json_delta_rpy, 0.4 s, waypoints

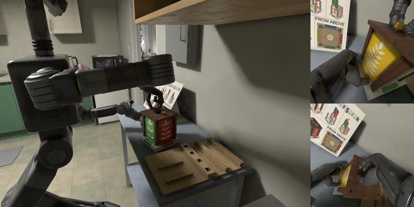R 452 13 195, 0 1 -100, 100 -7 0, 18, tips 14 30 124, 23 63 125, 6 62 125, -10 43 56, -22 42 51. L 448 50 38, 13 -75 -64, -99 -17 -1, 38, tips 17 -10 124, 16 -83 126, 6 -44 73, -10 -40 65, -21 -39 58. Base. Camera 94 -794 540, 38 86 -35, 91 -42 -2

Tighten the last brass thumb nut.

{"right": {"position": {"x": 0.5, "y": 1.1, "z": -0.6}, "rotation": {"roll": -0.9, "pitch": -0.2, "yaw": -26.6}, "grip": 0.20, "thumb": {"thumb_x": 0.6, "thumb_y": -1.0, "thumb_z": 0.2}, "index": {"index_x": 0.3, "index_y": 1.6, "index_z": -0.2}, "middle": {"middle_x": 0.1, "middle_y": 1.3, "middle_z": 0.1}, "ring": {"ring_x": -0.3, "ring_y": -0.5, "ring_z": 0.2}, "little": {"little_x": 0.5, "little_y": -0.3, "little_z": 0.6}}, "left": {"position": {"x": -1.0, "y": 0.1, "z": -4.1}, "rotation": {"roll": 0.2, "pitch": 0.4, "yaw": 0.0}, "grip": 0.42, "thumb": {"thumb_x": -2.0, "thumb_y": 1.3, "thumb_z": 0.0}, "index": {"index_x": -1.0, "index_y": -0.6, "index_z": -0.1}, "middle": {"middle_x": 0.0, "middle_y": 0.0, "middle_z": -0.6}, "ring": {"ring_x": -0.1, "ring_y": 0.1, "ring_z": 0.0}, "little": {"little_x": 0.1, "little_y": 0.0, "little_z": -0.2}}, "base": {"forward": 0.1, "left": 0.2, "turn_left": 0.0}}
